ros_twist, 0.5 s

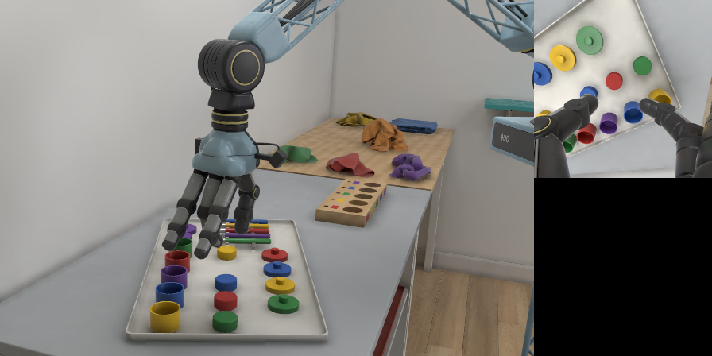R 843 216 159, 0 0 -100, 63 77 0, 54, tips 0 -45 176, 30 120 161, 0 32 176, -30 120 161. Base. Camera 962 1182 510, -18 -95 -25, -98 18 4

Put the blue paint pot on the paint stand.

twist: {linear: {x: 0.096, y: -0.039, z: -0.071}, angular: {x: 0.00, y: -0.01, z: -0.42}}
gripper: {position: 0.062}
thumb: {thumb_x: 0.000, thumb_y: -0.004, thumb_z: 0.001}
index: {index_x: 0.000, index_y: 0.000, index_z: 0.000}
middle: {middle_x: 0.000, middle_y: 0.018, middle_z: 0.005}
ring: {ring_x: 0.000, ring_y: 0.000, ring_z: 0.000}
cmd_vel: {linear: {x: 0.000, y: 0.000}, angular: {z: 0.000}}
